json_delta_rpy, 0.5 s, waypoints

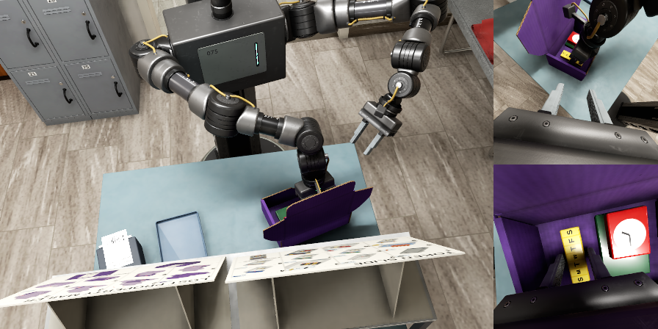R 599 120 21, 27 3 -96, 13 -99 0, 44. L 520 278 181, 23 -60 -76, -93 -37 1, 45. Base. Camera 1204 -175 1279, -55 9 -83, 27 96 -8

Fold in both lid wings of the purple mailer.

{"right": {"position": {"x": -0.5, "y": -3.9, "z": 115.0}, "rotation": {"roll": 0.4, "pitch": -0.5, "yaw": 1.5}}, "left": {"position": {"x": 1.2, "y": 2.3, "z": 4.6}, "rotation": {"roll": 1.0, "pitch": 0.2, "yaw": -0.5}}}
